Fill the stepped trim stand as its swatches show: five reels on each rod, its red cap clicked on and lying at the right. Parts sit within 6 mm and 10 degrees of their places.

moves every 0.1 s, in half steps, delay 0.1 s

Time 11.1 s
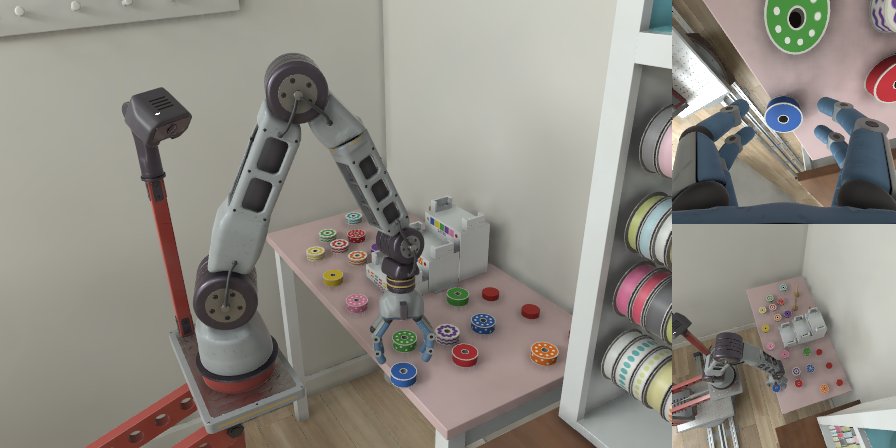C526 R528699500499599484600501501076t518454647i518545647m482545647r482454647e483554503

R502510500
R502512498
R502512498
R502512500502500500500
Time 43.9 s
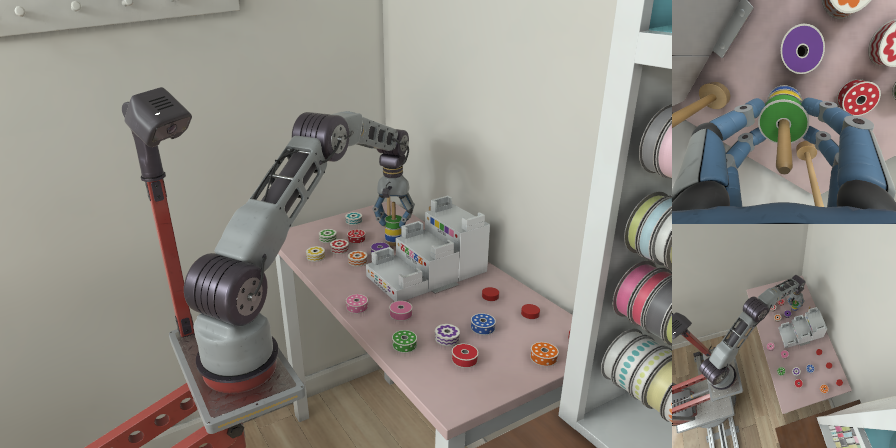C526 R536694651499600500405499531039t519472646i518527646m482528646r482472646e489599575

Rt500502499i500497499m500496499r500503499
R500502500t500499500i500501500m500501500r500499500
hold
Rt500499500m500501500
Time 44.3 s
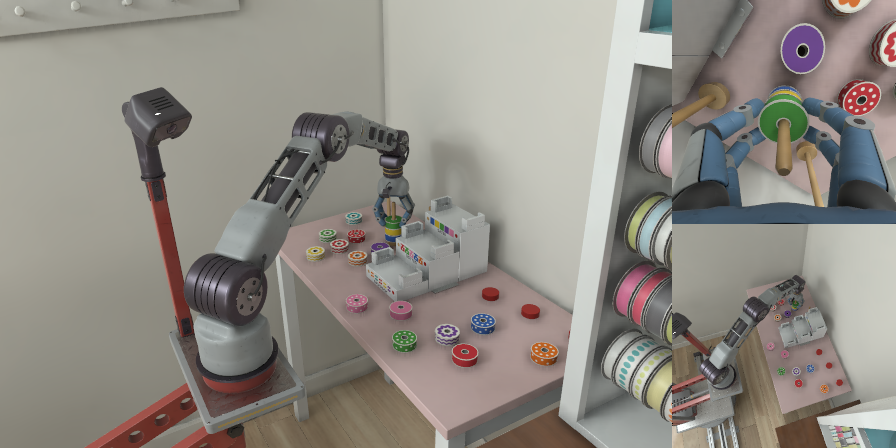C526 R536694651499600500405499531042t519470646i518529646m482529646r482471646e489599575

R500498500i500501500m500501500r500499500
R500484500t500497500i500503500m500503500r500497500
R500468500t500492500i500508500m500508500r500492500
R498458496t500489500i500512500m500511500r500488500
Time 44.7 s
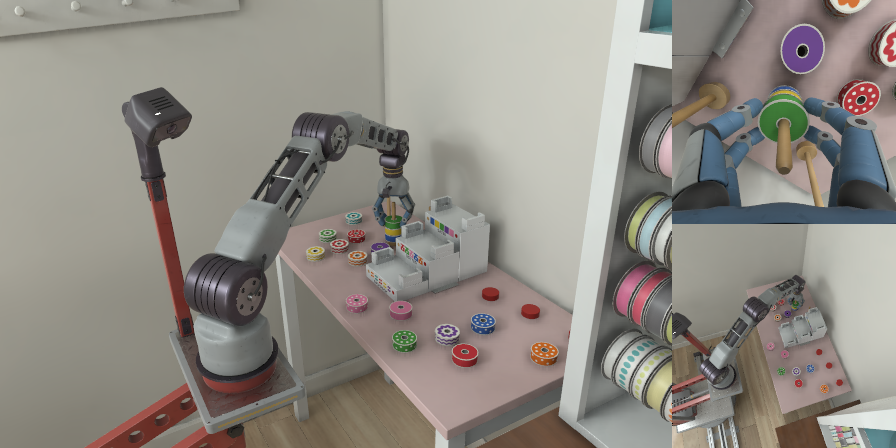C526 R536692651499600500405499531047t519468646i518531646m482531646r482469646e489598574

R493462486t499488501i500513501m500512501r500488501
R482478465500506500500i500510501m500510501r500490501
R471502445500512500500m500506500
R459528438498516500500t500498500
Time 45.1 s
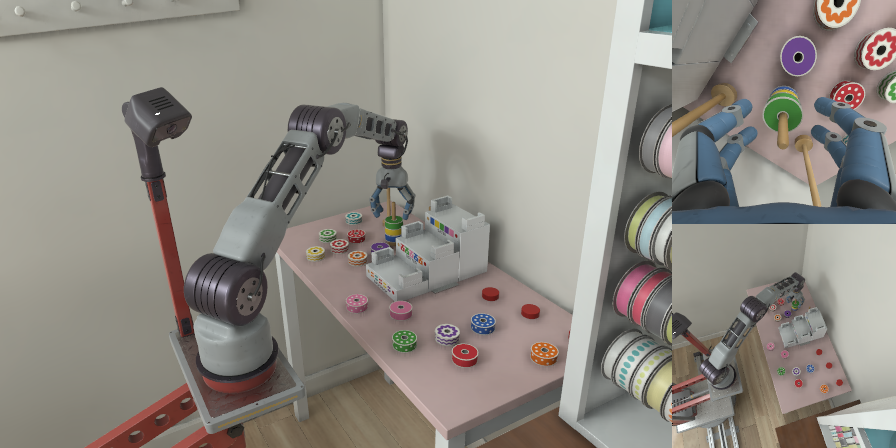C526 R533686646499600500406499534073t518455647i518544647m482544647r482456647e486589569

R453548444498518500500
R460562462500516500500m500501500
R473566479500514500500
R488556493
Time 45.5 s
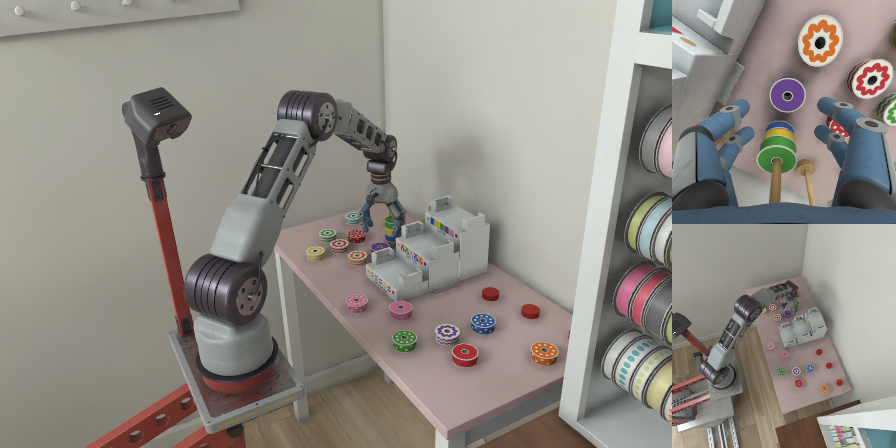C526 R525694637500600500410500544075t518454647i518546647m482545647r482454647e483584567

R496536496500504500500
R500516500
hold
hold
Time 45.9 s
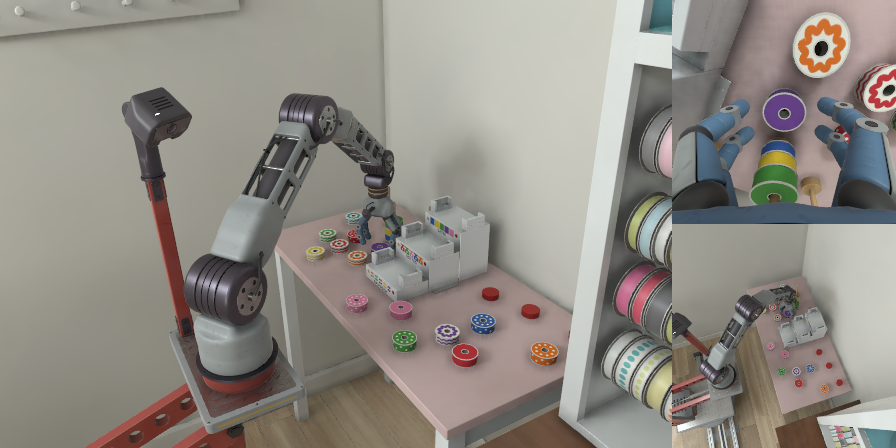C526 R524703636500600500412500547075t518454647i518546647m482546647r482454647e484587568

hold
R500516500t500503500i500497500m500497500r500503500
R500532498t500507500i500494500m500493500r500506500
R500534498t500510500i500490500m500490500r500510500
R500520500t500511500i500489500m500488500r500511500
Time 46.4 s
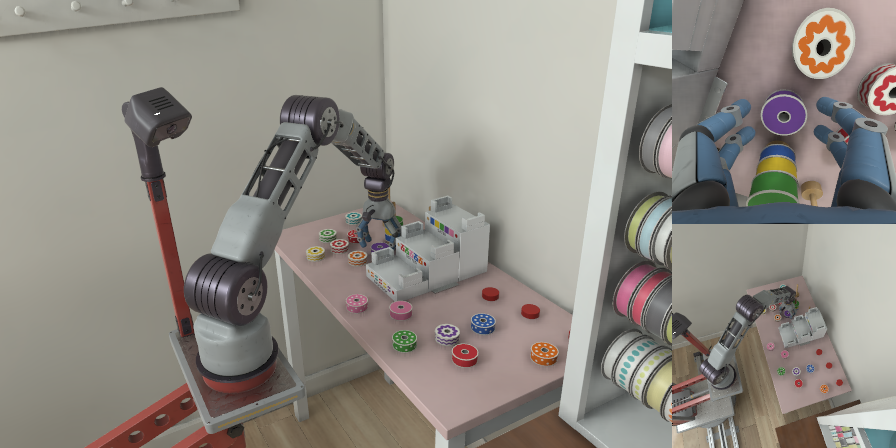C526 R524706636500600499412500547071t518457647i518543647m482544647r482456647e484588569

R500510500t500511500i500488500m500488500r500512500
Rt500511500i500488500m500488500r500512500
Rt500503499i500496499m500497499r500504499
R500496500t500507498i500490497m500490497r500510497
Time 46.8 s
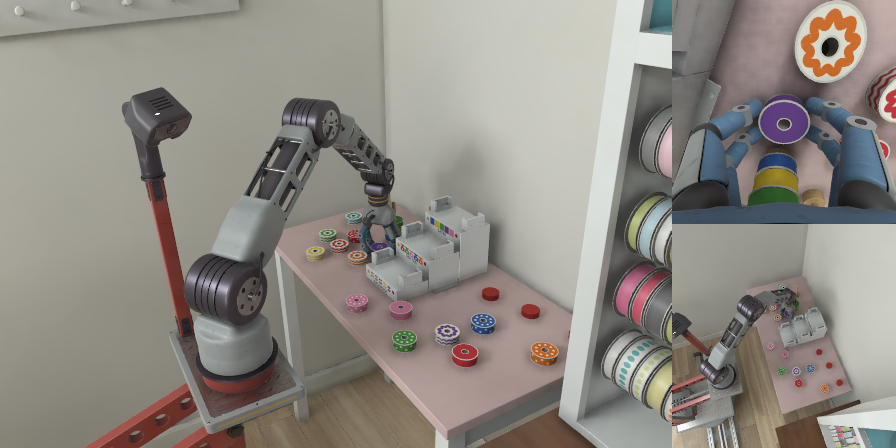C526 R524709635500600499412500547044t518470647i518530647m482530647r482469647e485589570

R500480500t500512496i500483495m500483495r500517495
R500458500t500515496i500480494m500479494r500520494
R500426502m500481495
R500402504r500518495
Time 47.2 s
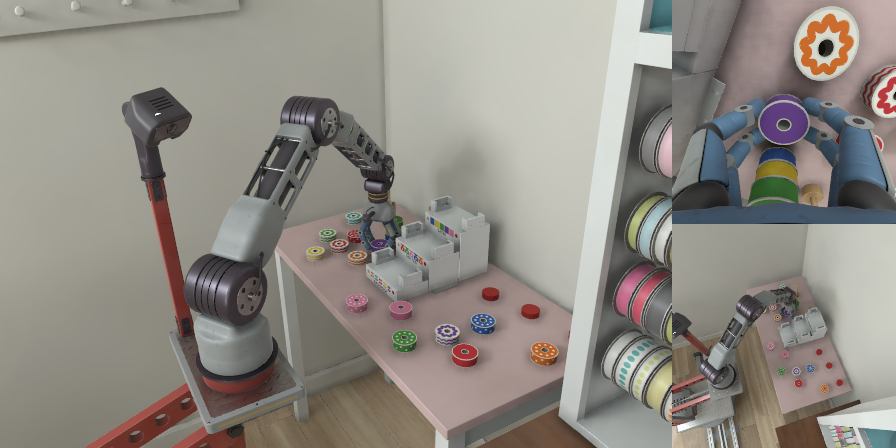C526 R524705635500600500412500547039t519472646i518527646m482528646r482472646e484587569

R505390512
R513394521498500502500
R526406537
R539418550
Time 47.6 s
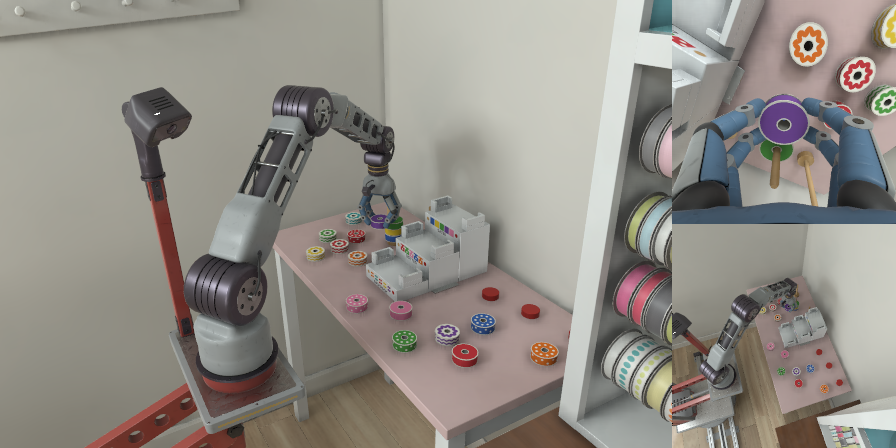C526 R525681639499600499412500547039t519473646i518527646m482528646r482473646e482581565

R545442556500500500500
R545464552
R532492536
R517510519
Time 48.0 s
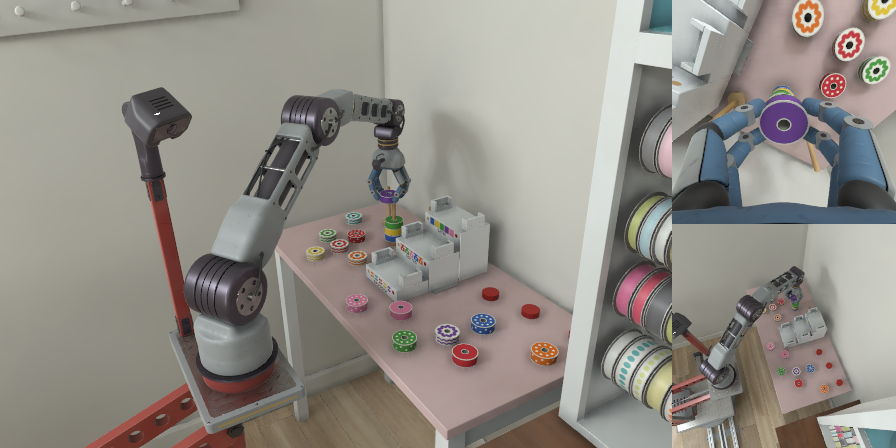C526 R533670649499600499412499547039t519473646i518527646m482528646r482473646e485589570

R506512508
hold
R500502500
hold
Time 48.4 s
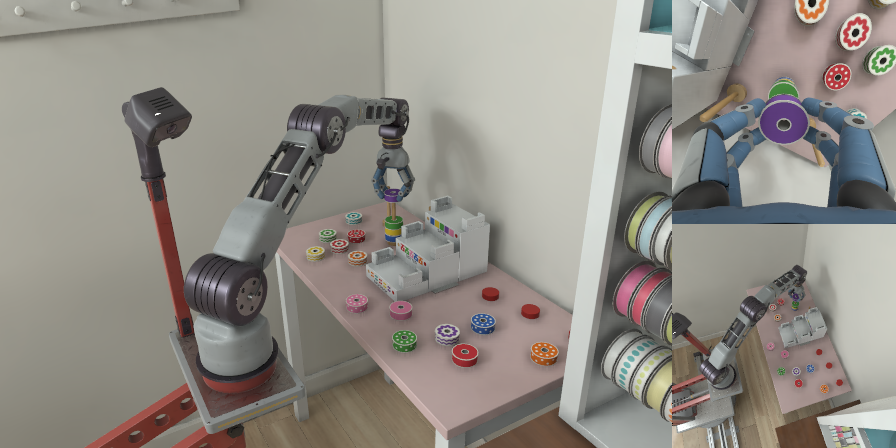C526 R536672651499600499412499547039t519473646i518527646m482528646r482473646e487594572

hold
R500506500
R500512500
R500516500
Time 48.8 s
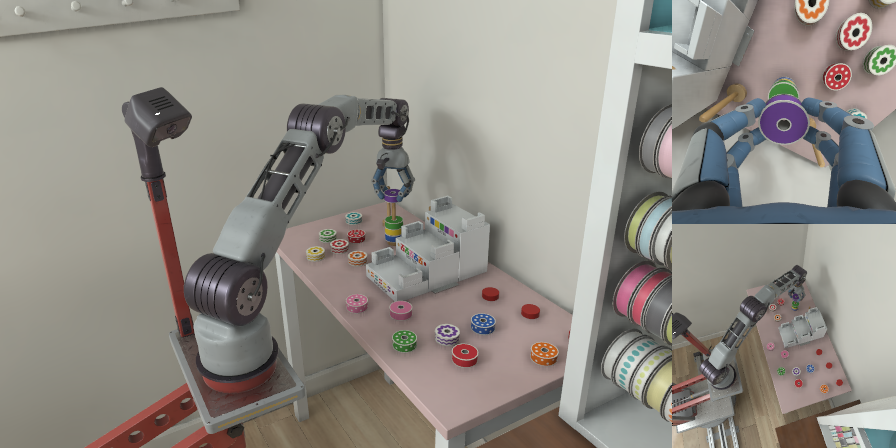C526 R535672651499600499412499547039t519473646i518527646m482528646r482473646e487593572

R500514500
R502514500
R500516500
R500526498
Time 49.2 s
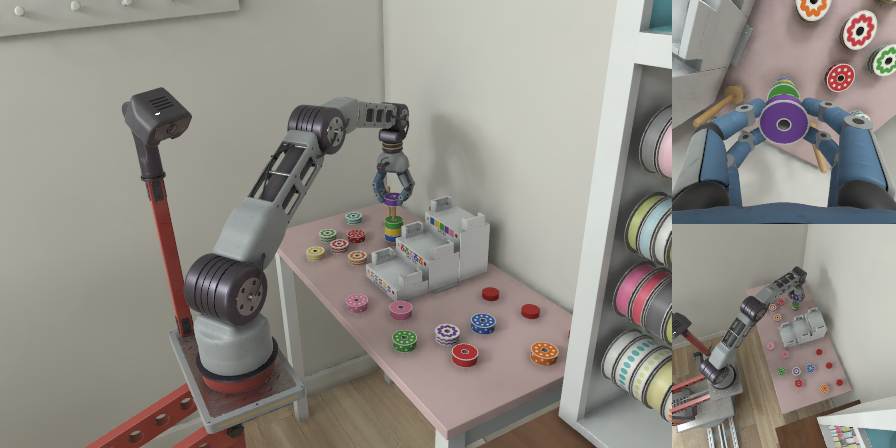C526 R536675651499600499412499547039t519473646i518527646m482528646r482473646e488594572

R500538500
R500546500
R500548500
R500538500
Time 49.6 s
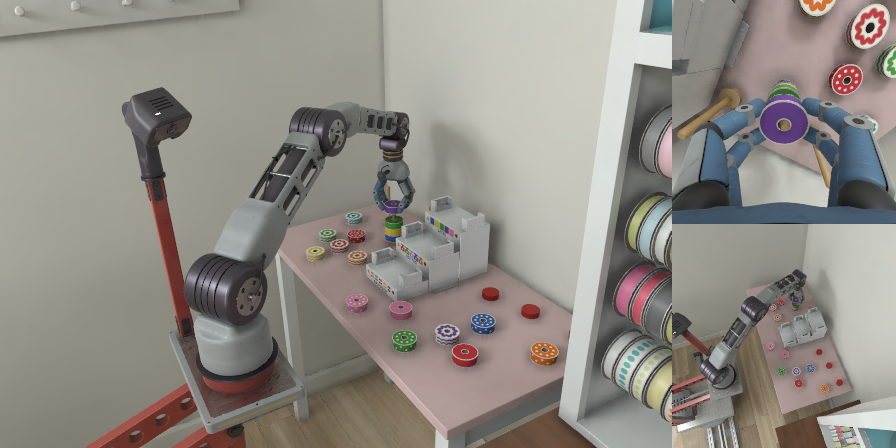C526 R536682651499600499412499547039t519473646i518527646m482528646r482473646e488596573

R500524500
hold
R500504500
hold
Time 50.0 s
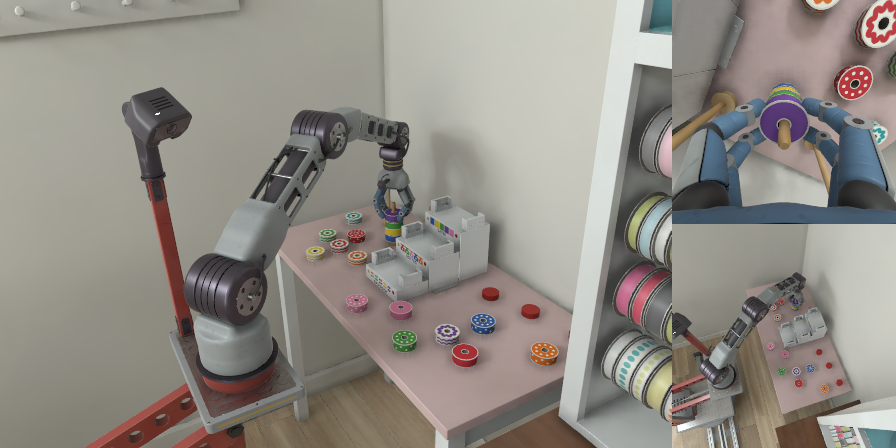C526 R536688651499600499412499547039t519473646i518527646m482528646r482473646e489598574

hold
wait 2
Rt499510498i501487497m501486497r501513497
R500502500t500503499i500495499m500495499r500505499
Rt500499500i500501500m500501500r500499500
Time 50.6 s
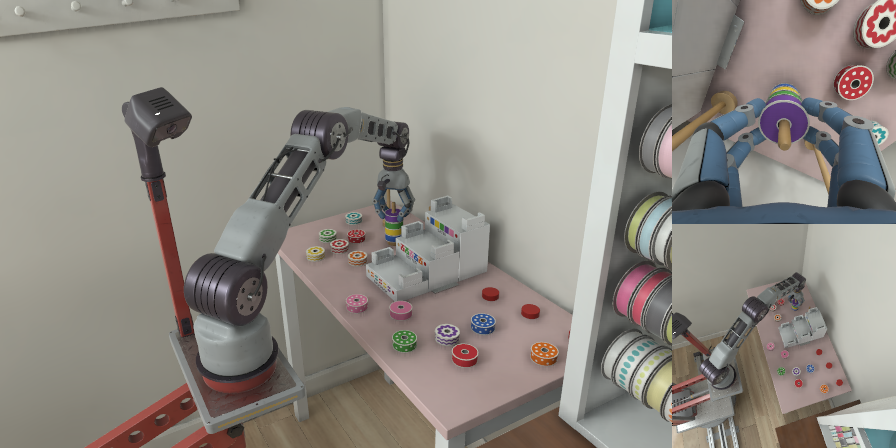C526 R536688651499600499412499547039t519473646i518527646m482528646r482473646e489598574

hold
hold
R500498500t500499500i500501500m500501500r500499500
R500482500t500497500i500502500m500502500r500498500
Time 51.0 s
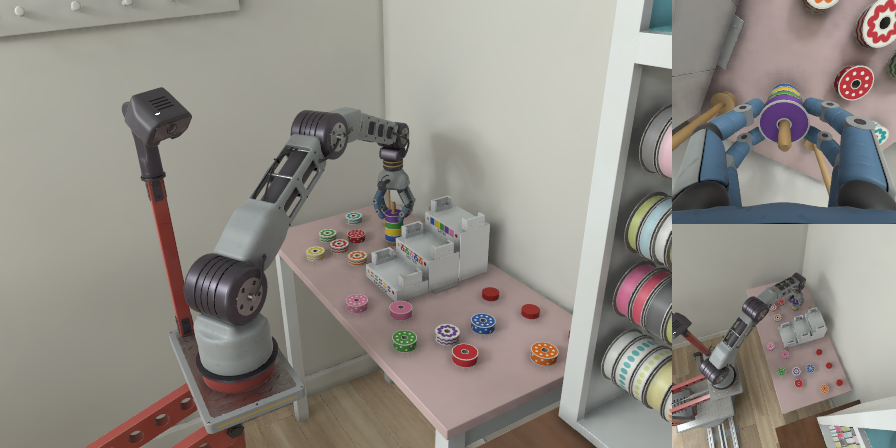C526 R536688651499600499412499547043t519471646i518530646m482530646r482471646e489598574

R500462498t500492500i500507500m500507500r500493500
R499444486t499489500i500511500m500511500r500489500
R498440468t499489500i500512500m500512500r500488500
R497450436t499490500i500511500m500511500r500489500
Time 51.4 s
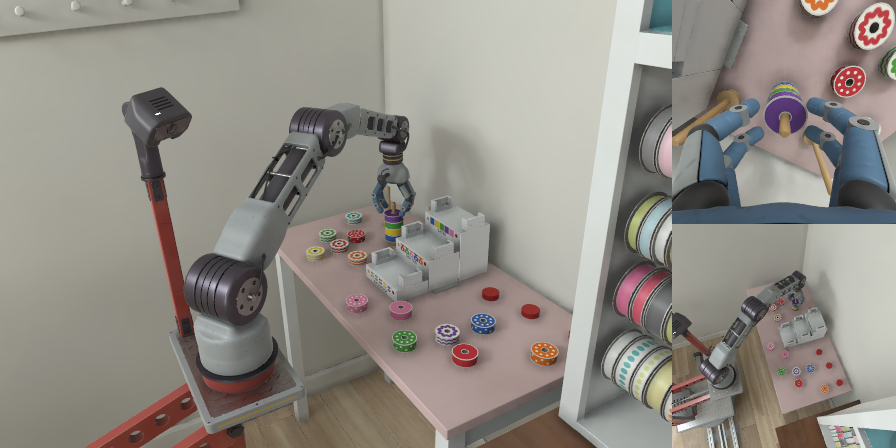C526 R536682650499600499412499547055t519464646i518535646m482535646r482465646e488595572

R497466410t500494500
R496480394
R496490390
R496498390
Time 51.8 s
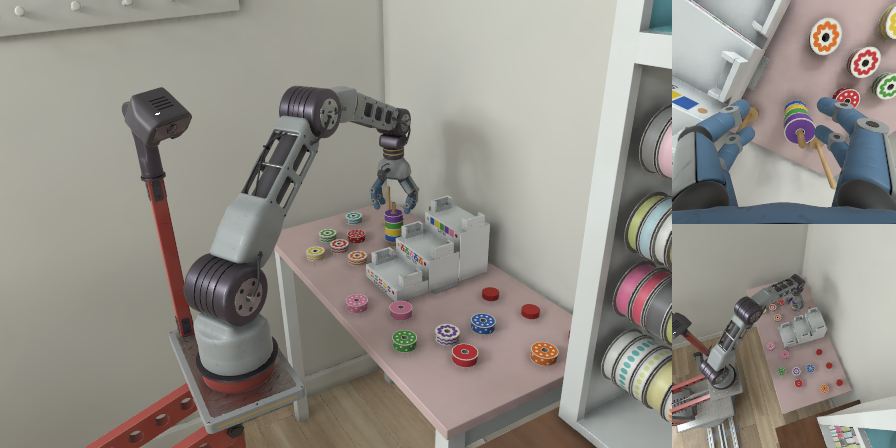C526 R535674633499600500412499547075t518455646i518545646m482546646r482455646e485579560

R496504390
R496510390
R494512392
R496516392
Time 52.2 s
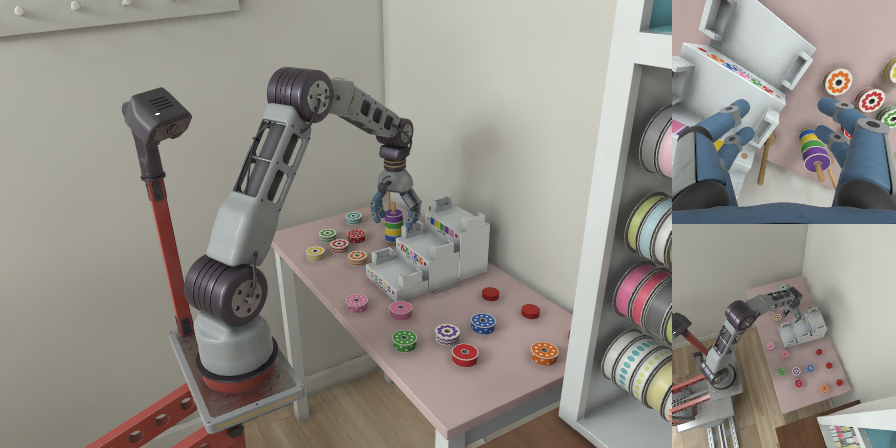C526 R534674610499600500412499547075t518454646i518546646m482546646r482454646e481567546

R496520394
R496526394
R494530396
R496534396
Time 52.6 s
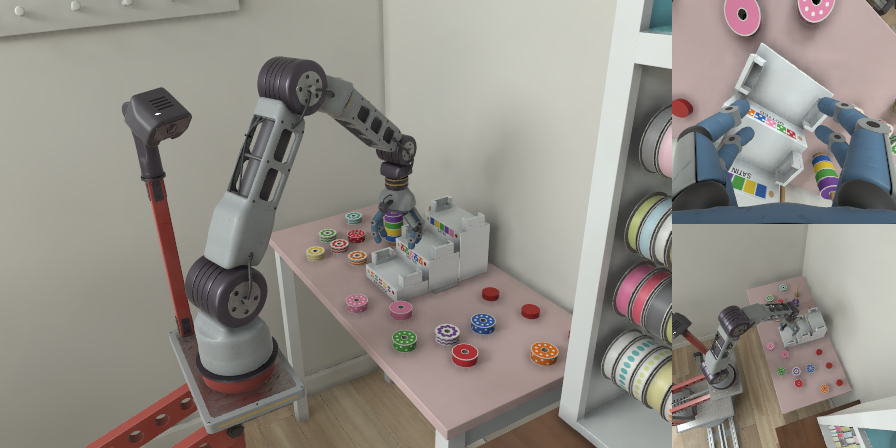C526 R533678588499600500412499547075t518454646i518546646m482546646r482454646e479560534

R496538398
R497544400
R497554408
R498566428
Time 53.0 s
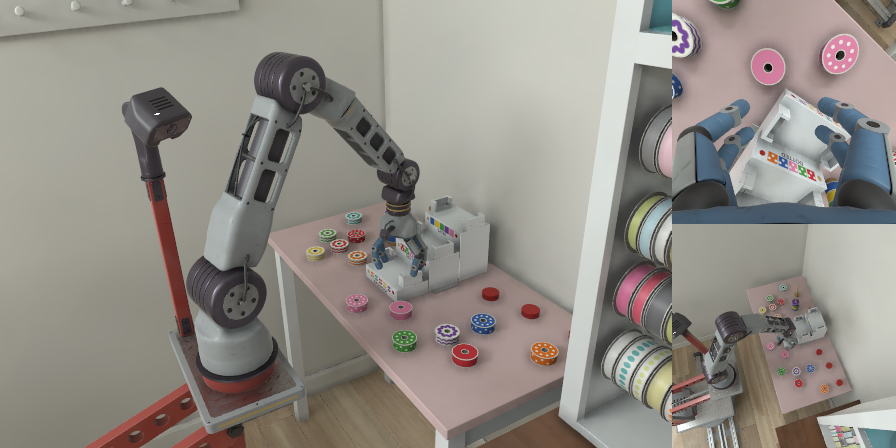C526 R532686566499600500412499547075t518454646i518546646m482546646r482454646e479557525

R497572450
R499560474
R499540490
R500520498
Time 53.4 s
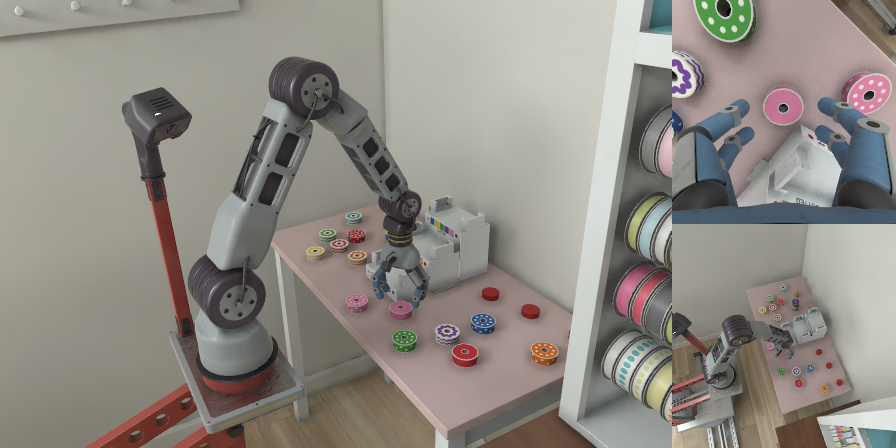C526 R532700554499600500412499547075t518454646i518546646m482546646r482454646e486560525

R500508500
hold
hold
R500514502t500504500i500496500m500496500r500504500
R500530502t500508500i500493500m500492500r500508500
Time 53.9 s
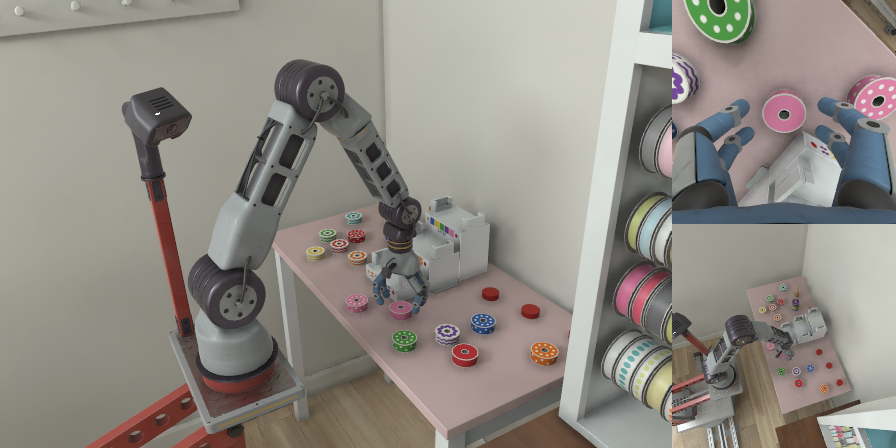C526 R532703554499600499412499547075t518454646i518546646m482546646r482454646e488561526

R500532500t500511500i500489500m500489500r500511500
R500522500t500511500i500488500m500488500r500512500
R500510500t500511500i500488500m500488500r500512500
Rt500511500i500488500m500488500r500511500
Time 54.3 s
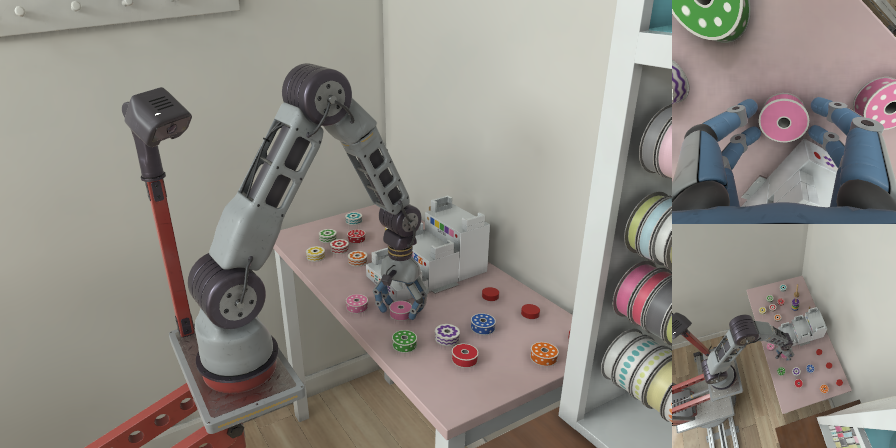C526 R532708554499600499412499547055t518465646i518536646m482536646r482464646e491564528

Rt500503500i500495500m500495500r500505500
R500496500t500507498i500489497m500489497r500510497
R500482500t500512496i500482495m500482495r500518495
R500462502t500513496i500481494m500481494r500519494
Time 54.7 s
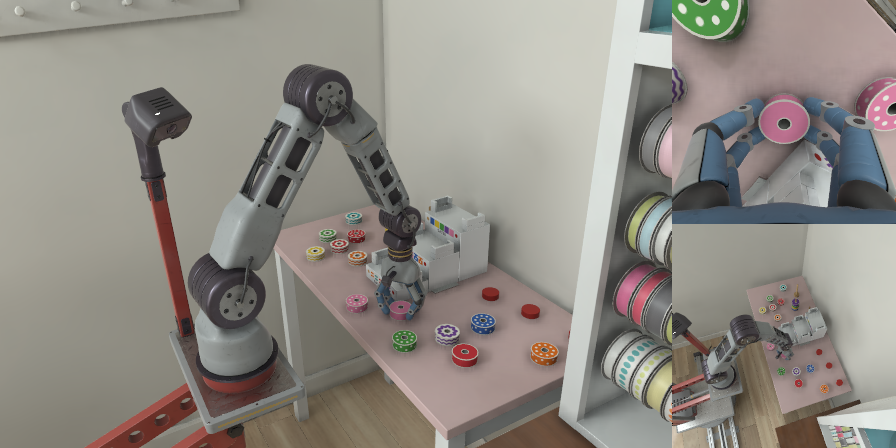C526 R532708554499600499412499547041t519471646i518529646m482529646r482472646e491563528

R501432510500504500500i500483495m500482495r500517495
R501410520500508500500
R500406538500512500500
R501418554500512500500
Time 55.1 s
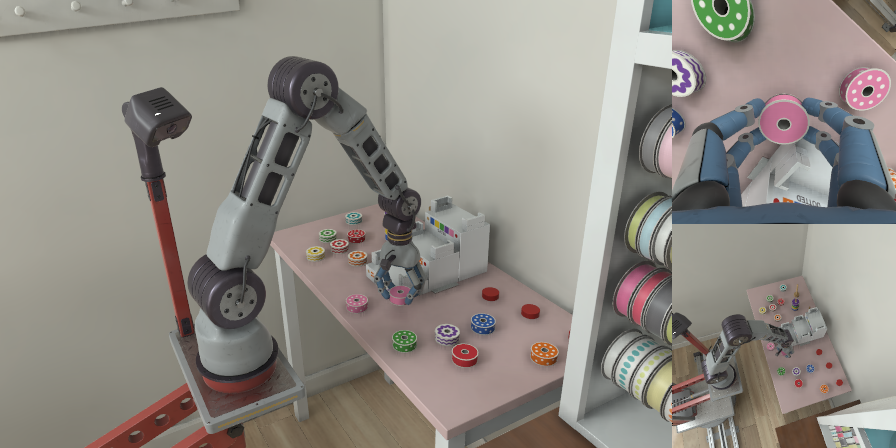C526 R532695556499600499413500550039t519472646i518527646m482528646r482473646e483558524

R502436576500514500500
R503448590500514500500
R503462598500516500500
R503466600500516500500
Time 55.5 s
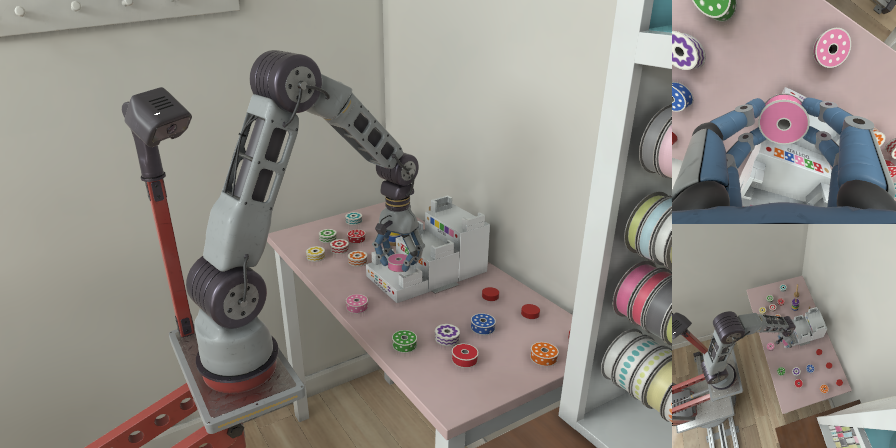C526 R532681571499600499419500558039t519472646i518527646m482528646r482473646e477556526

R504474604502516500500
R504478606502516500500
R504482606500518500500
R504484606500518500500
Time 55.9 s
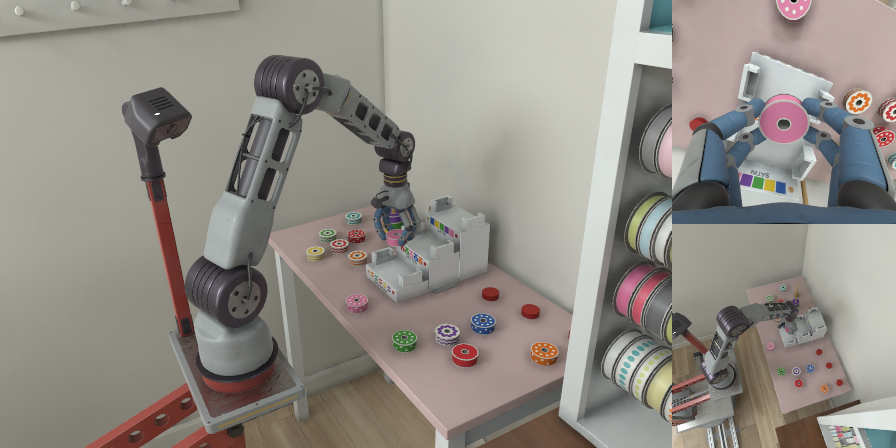C526 R533675593500600499426500567039t519472646i518527646m482528646r482473646e478560536

R504486606502516500500
R506488606502516500500
R506490606502516500500
R506492606502514500500
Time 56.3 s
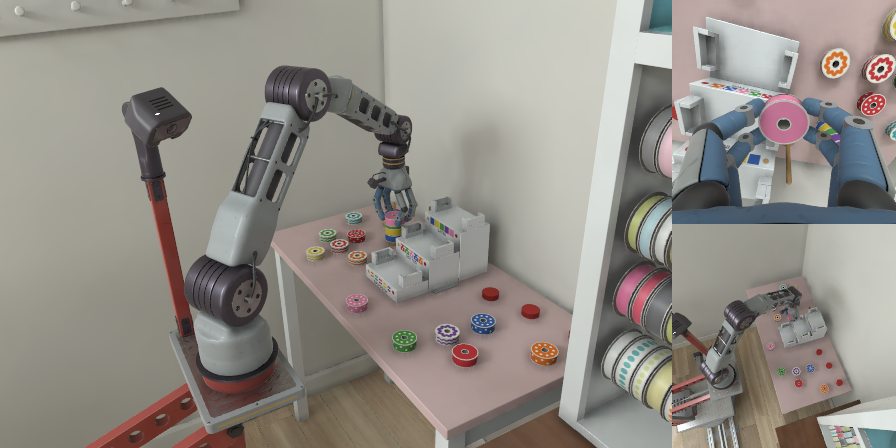C526 R534672615499600499435500576039t519472646i518527646m482528646r482473646e481568548

R504490606500514500500
R506490606500514500500
R505494600502512500500
R505500588502508500500
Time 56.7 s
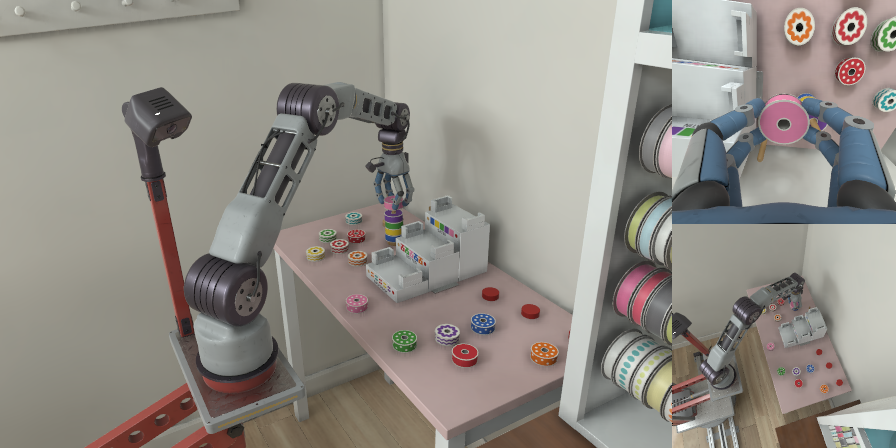C526 R535670640499600499444501583039t519472646i518527646m482528646r482473646e485585566

R503508562502506500500
R502514534
R501510512
hold
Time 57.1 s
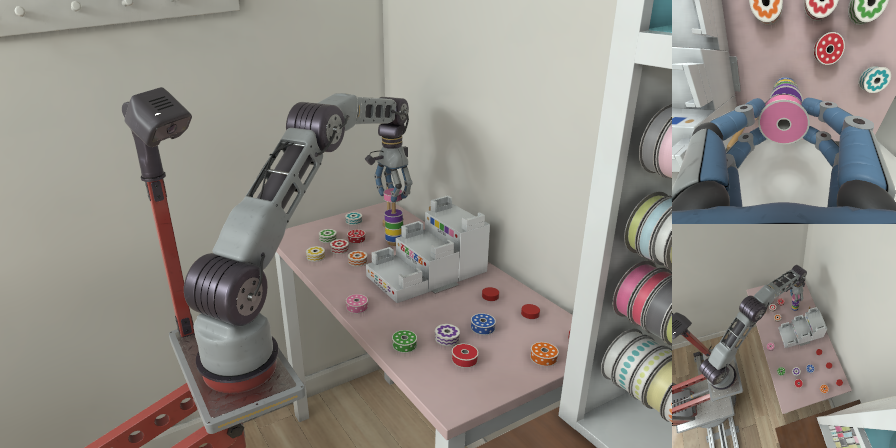C526 R535671651499600499447500585039t519472646i518527646m482528646r482473646e487593572

hold
hold
R502506500
R502512500
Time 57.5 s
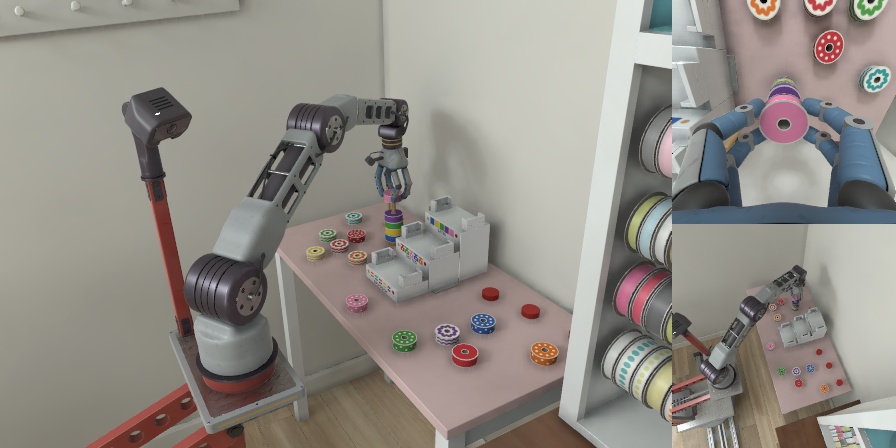C526 R535672651499600500447500585039t519472646i518527646m482528646r482473646e487593572

R500516500
R500514500
R500514500
R500516500
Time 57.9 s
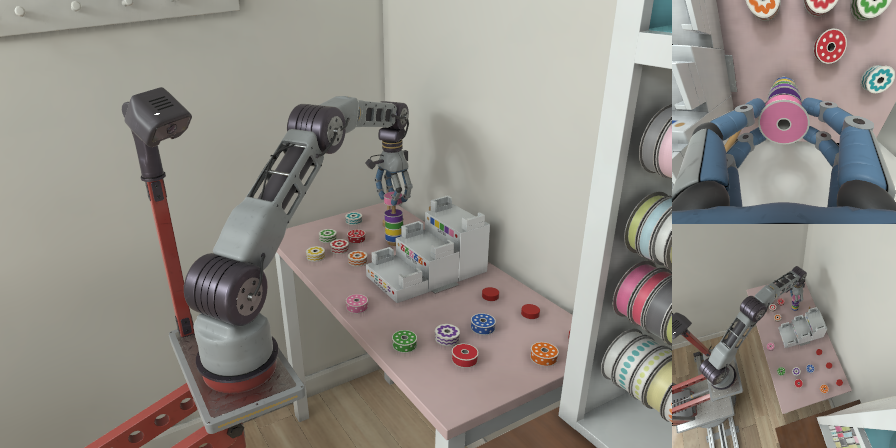C526 R536674651499600500447500585039t519472646i518527646m482528646r482473646e487594572

R500526500
R500534500
R500530500
R500522500
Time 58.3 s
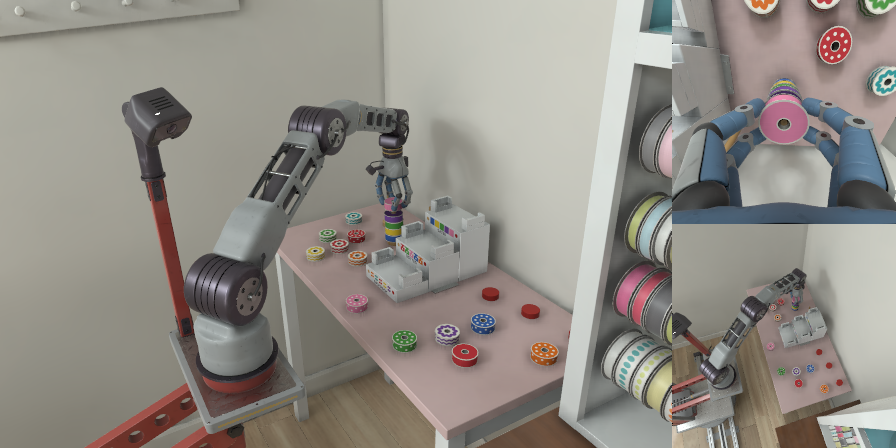C526 R536680651499600500447500585039t519472646i518527646m482528646r482473646e488595573

hold
R500504500i501484496m501483496r501516496
Ri501484496m501483496r501516496
Ri501484496m501483496r501516496
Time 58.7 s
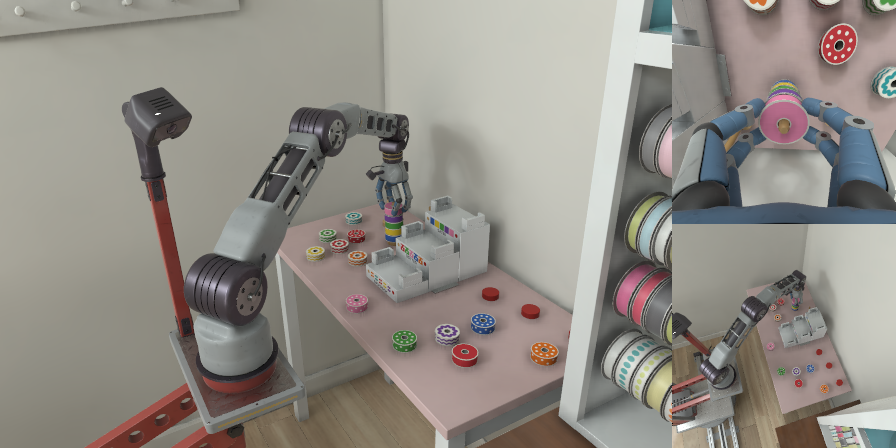C526 R536682651499600500447500585039t519472646i518527646m482528646r482473646e488596573

R500500500t499509498i501488497m501487497r501512497
R500502500t500503499i500496499m500496499r500504499
R500504500t500499500i500501500m500501500r500499500
hold
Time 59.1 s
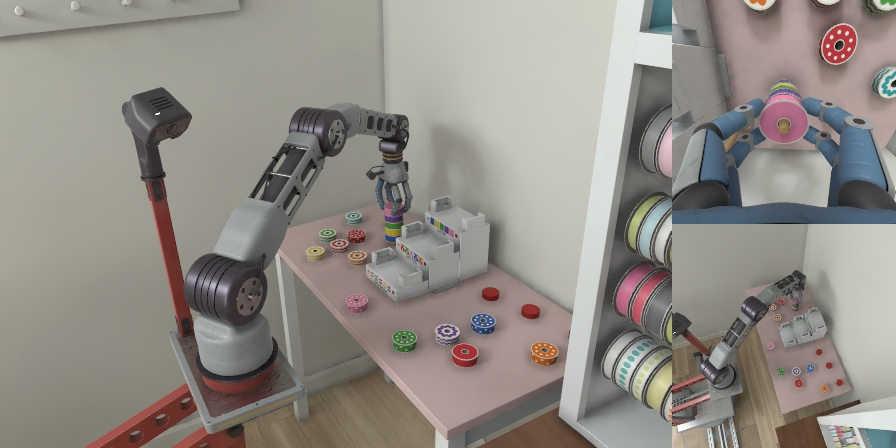C526 R536683651499600500447500585042t519471646i518529646m482529646r482472646e488596573

Rt500499500
Ri500501500m500501500r500499500
R500496500t500497500i500502500m500503500r500498500
R500478500t500493500i500507500m500507500r500493500
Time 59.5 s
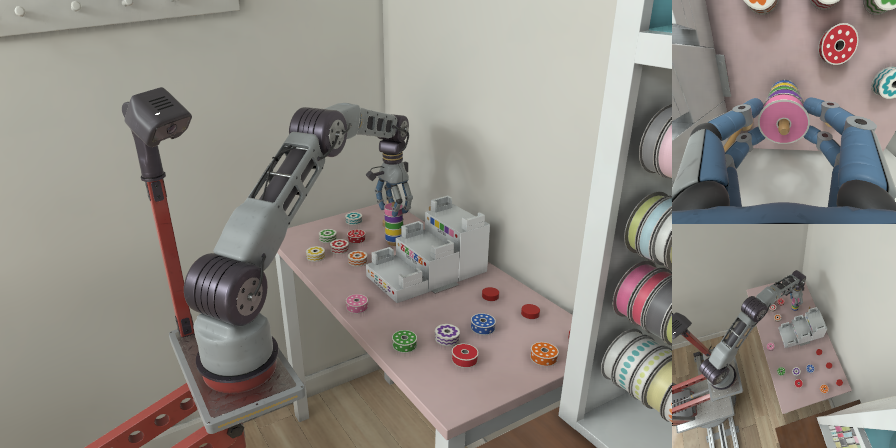C526 R536683651499600500447500585045t519469646i518530646m482531646r482470646e488596573

R502458498t499492500i500509500m500508500r500491500
R507436490500502500500i500506500m500506500r500493500
R515426477r500497500
R531428452500506500500
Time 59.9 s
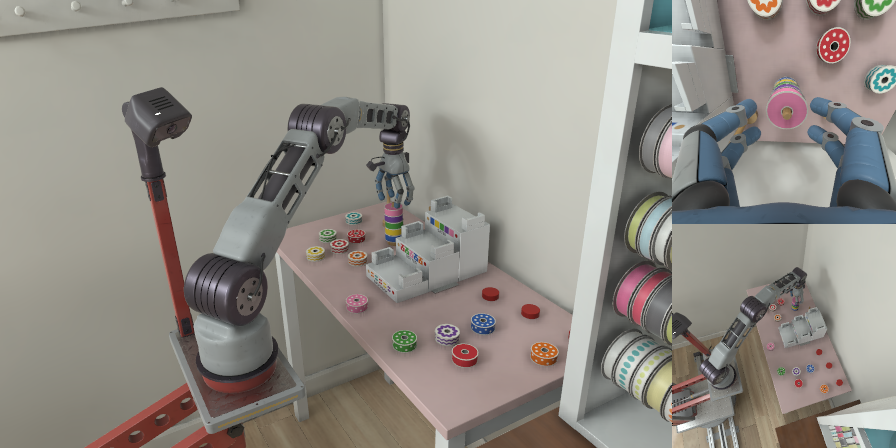C526 R537671649499600500448500585060t518462646i518538646m482538646r482462646e488592570

R546442431498508500500
R557458415498508500500
R559472411500508500500
R561482407500510500500
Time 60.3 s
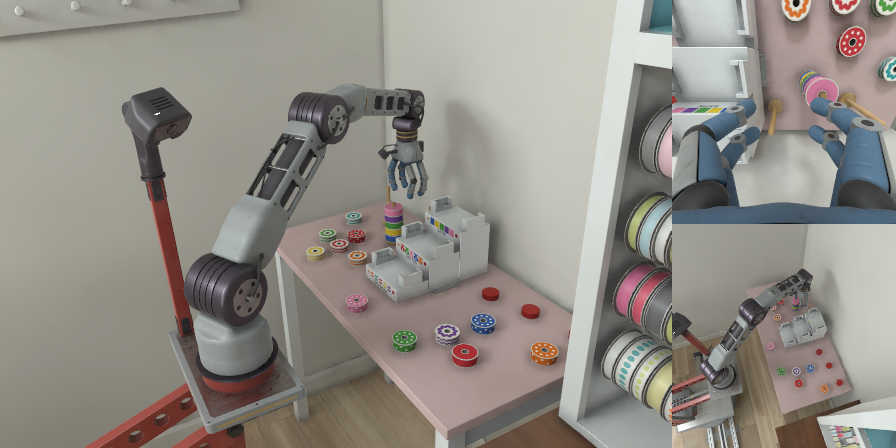C526 R548661633499600500453500588060t518462646i518538646m482538646r482462646e491583560

R561486407500510500500
R563490408500512500500
R565492408498512500500
R565496408498512500500
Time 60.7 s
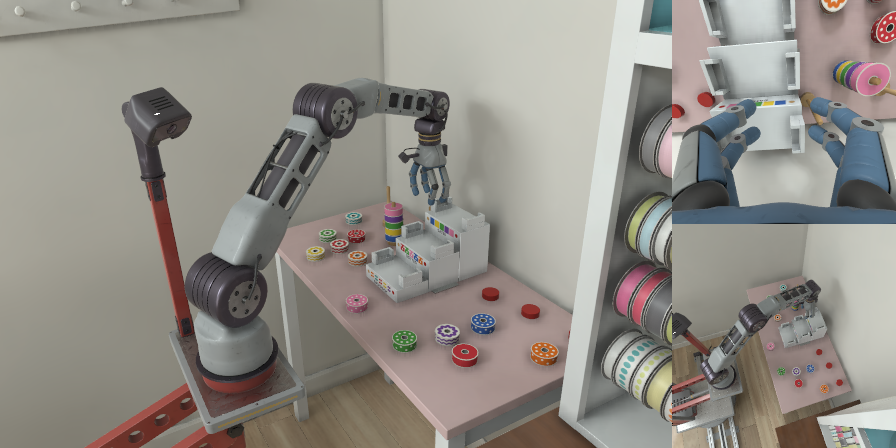C526 R561659613499600500461500592060t518462646i518538646m482538646r482462646e495577549

R565498408500512500500
R565502408500512500500
R567504408500512500500
R567508408498512500500
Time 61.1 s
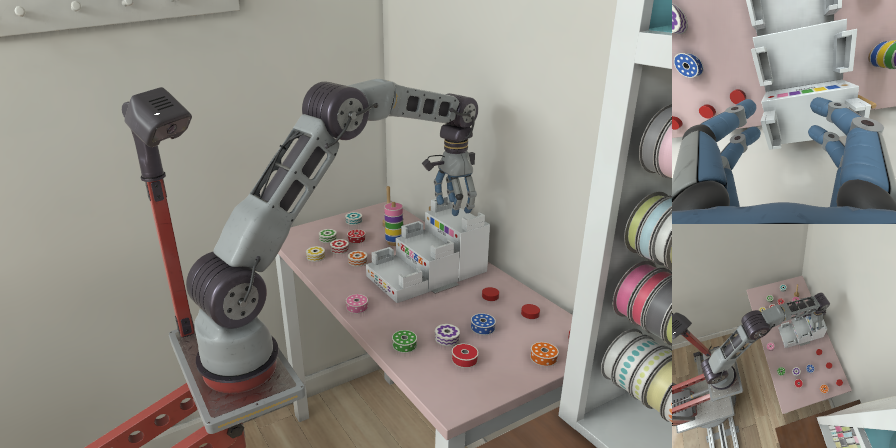C526 R575659594499600500469499595060t518462646i518538646m482538646r482462646e501576540

R565510410498512498500
R565514412500512498500
R565516410500512500500
R567522410500514500500
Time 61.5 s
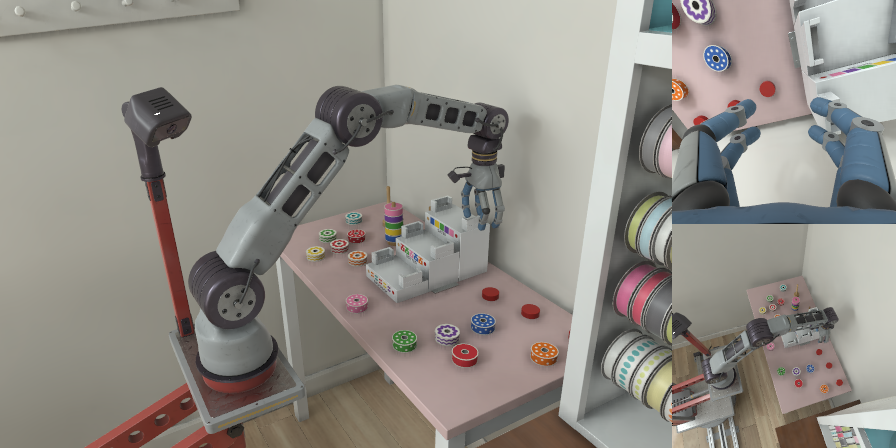C526 R589662575499600500477500597060t518462646i518538646m482538646r482462646e508578532

R567524412498514500500
R567524414498512500500
R567530414500512500500
R565532414500512498500
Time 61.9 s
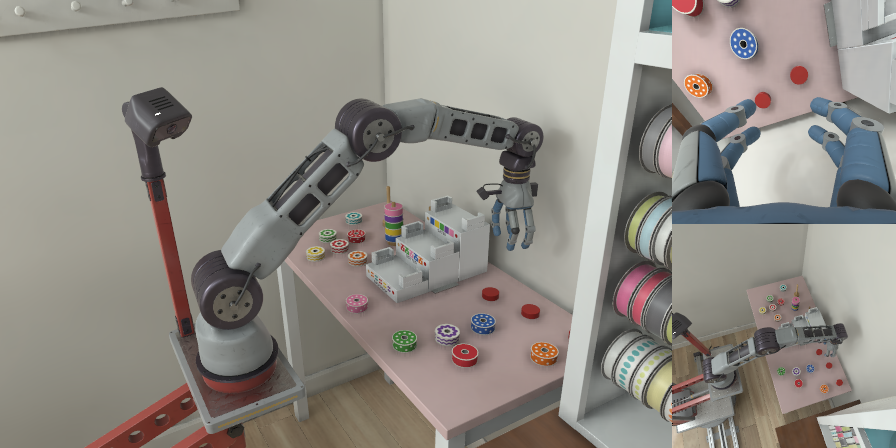C526 R601666559498600500485500599060t518462646i518538646m482538646r482462646e515582526

R566536416500512498500
R566538418500512500500
R566542418500510500500
R562550421500510500500
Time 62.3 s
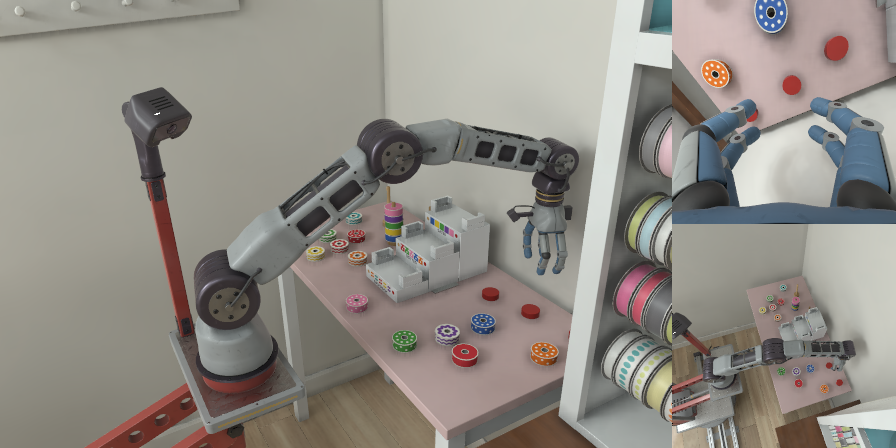C526 R615674542498600500494500600060t518462646i518538646m482538646r482462646e525591519

R560556425500510498500
R554570433498510498500
R545582445498510498500
R532592460500508500500
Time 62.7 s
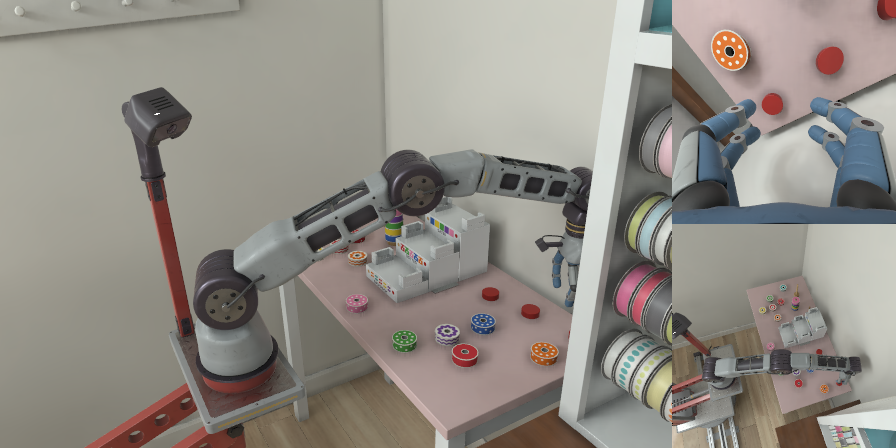C526 R628690526499600500502500600060t518462646i518538646m482538646r482462646e537610511

R521588475500506500500
R509570487500504498500
R504544496
R500518500
